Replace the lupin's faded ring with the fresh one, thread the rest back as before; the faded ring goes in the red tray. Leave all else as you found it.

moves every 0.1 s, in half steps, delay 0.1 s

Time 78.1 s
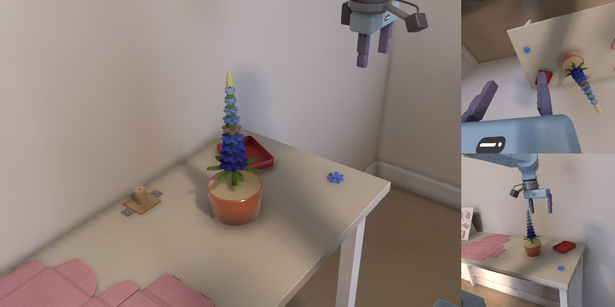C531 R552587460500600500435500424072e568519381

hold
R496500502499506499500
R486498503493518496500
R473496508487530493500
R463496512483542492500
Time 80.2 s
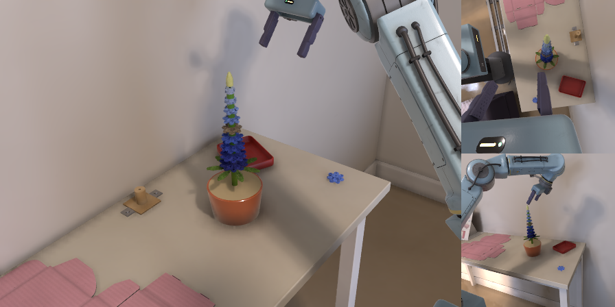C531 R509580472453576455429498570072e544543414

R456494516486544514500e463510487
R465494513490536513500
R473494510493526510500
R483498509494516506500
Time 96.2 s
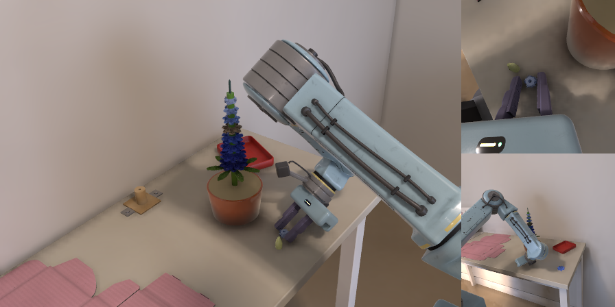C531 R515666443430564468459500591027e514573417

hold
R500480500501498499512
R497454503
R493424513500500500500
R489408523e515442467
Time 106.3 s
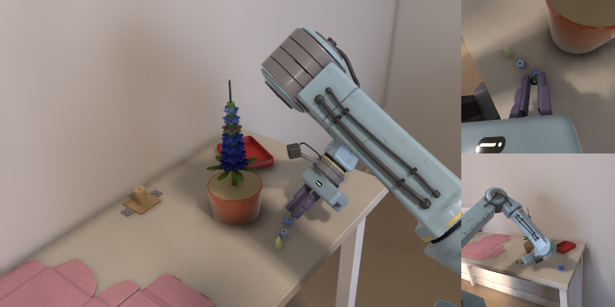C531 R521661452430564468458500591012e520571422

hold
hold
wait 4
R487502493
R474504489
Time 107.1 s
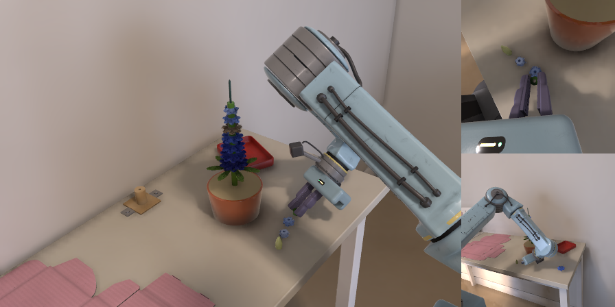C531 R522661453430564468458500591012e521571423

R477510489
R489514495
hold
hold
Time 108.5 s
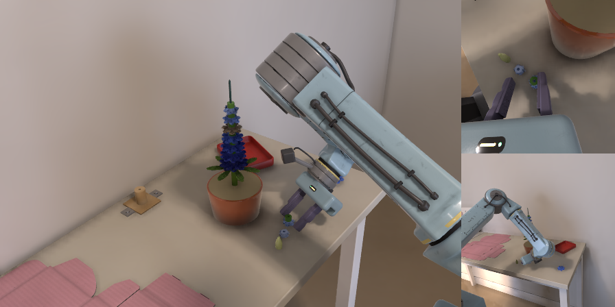C531 R518663451430564468458500591040e518572421

R496460510
R489430514e504456473
R479408519e505446463
R472398523e509444462
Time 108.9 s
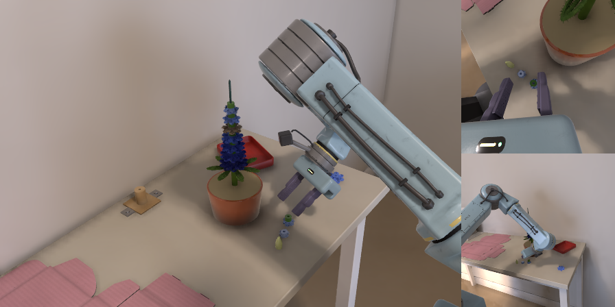C531 R516652453430564468458500591044e519566418

R469400529
R464402532
R463402533
R460406536
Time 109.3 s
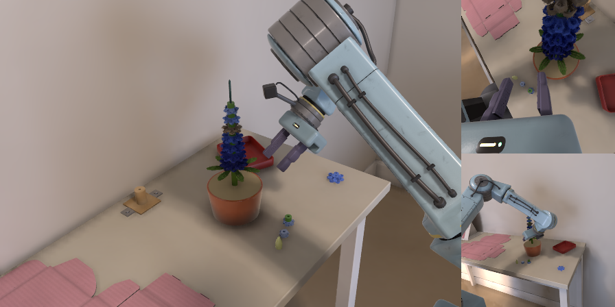C531 R509630460431564468458500591044e522555410

R460412536e505486489
R462426533
R468440528
R478460520
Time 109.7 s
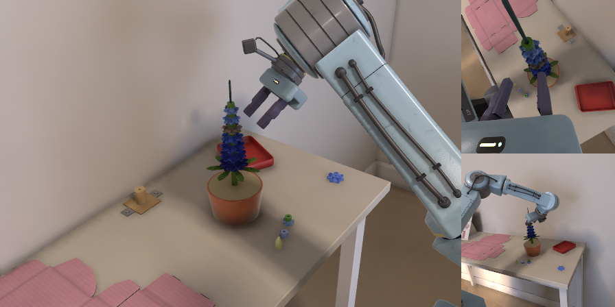C531 R501613467431564468458501591044e524551407

R486478512
R494490506
hold
R500500500
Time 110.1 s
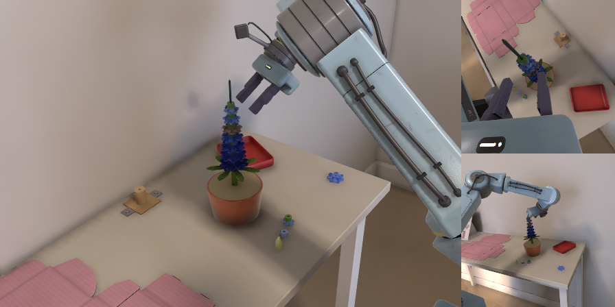C531 R498607470430564468458500591044e524551408

hold
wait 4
R481500488
R463500475
R461500474
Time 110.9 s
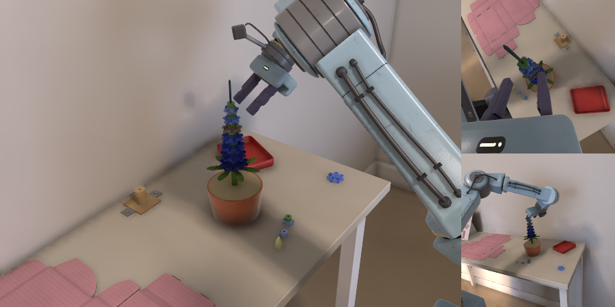C531 R495607468430564468458500591044e523551407

R474500484
R487500493
R494500497
hold
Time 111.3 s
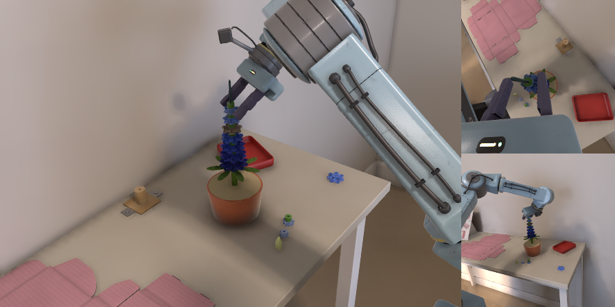C531 R490607465430564468458500591044e520551403

hold
R500500500500500500482
hold
hold
hold
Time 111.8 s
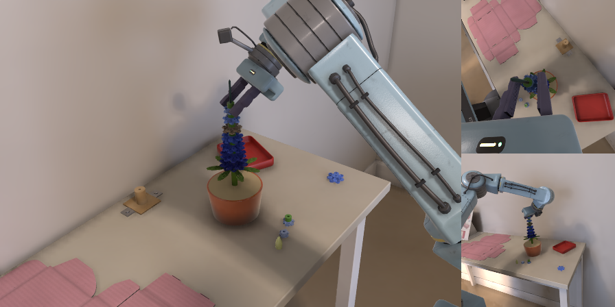C531 R490607465430564468458500591028e520551403

R500500500500500500495
hold
hold
R500482500
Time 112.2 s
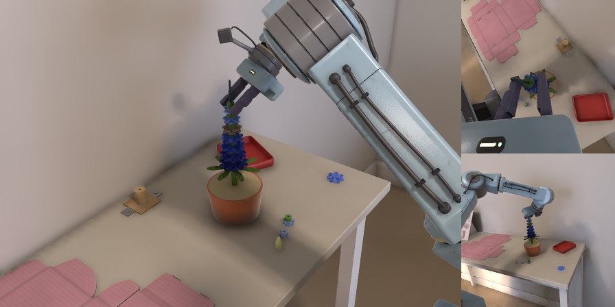C531 R490607465430564468458500591028e520551403

R500462500
R501446499e511482488
R501440499e513482490
R500436500
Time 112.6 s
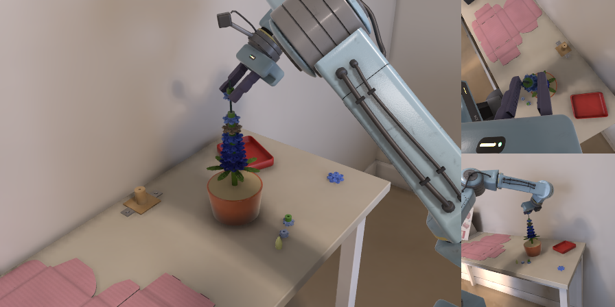C531 R490600465430564468458500591028e522548401

R506440503
R524458509
R546480519
R556516523
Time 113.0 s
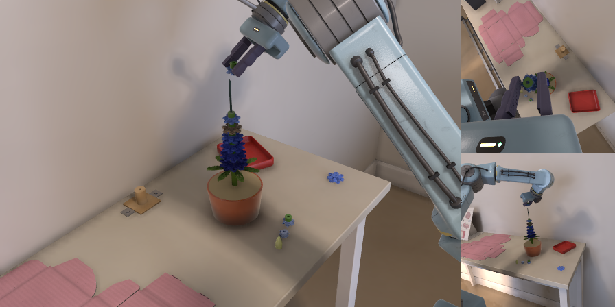C531 R493587466430564468458500591028e526544401

R551552516
R543580505
R535594495e485522516
R529598489
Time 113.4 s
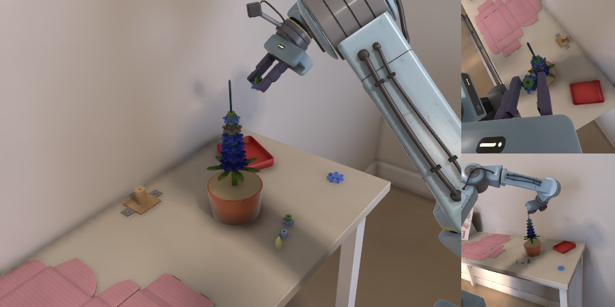C531 R504599469430564468458500591028e530545406

R527600490
R530600492
R530602492
R528598491e485544530
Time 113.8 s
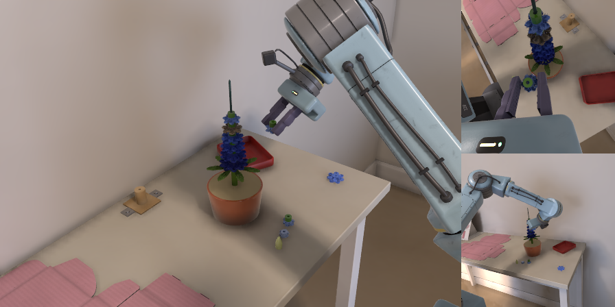C531 R510619466430564468458500591028e527551411

R529598489e485550533
R529600489e489552537
R530596492e494552538
R524596492e492556537
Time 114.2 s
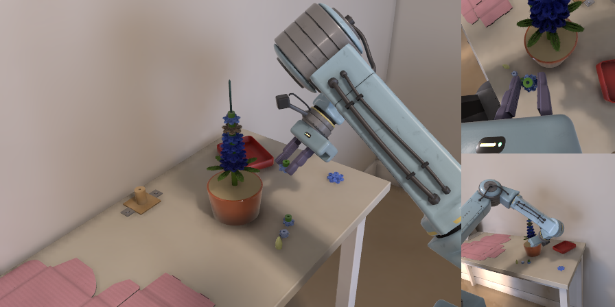C531 R517643464430564468458500591028e525562419

R520590494e492558534
R511574497
R504558498
R500538500
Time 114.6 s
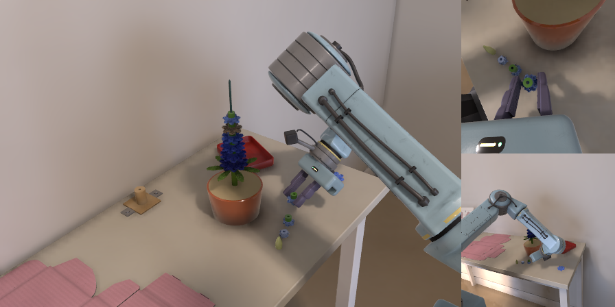C531 R521662463430564468458500591028e523574426

R499522501
R500510500
R500504500
hold
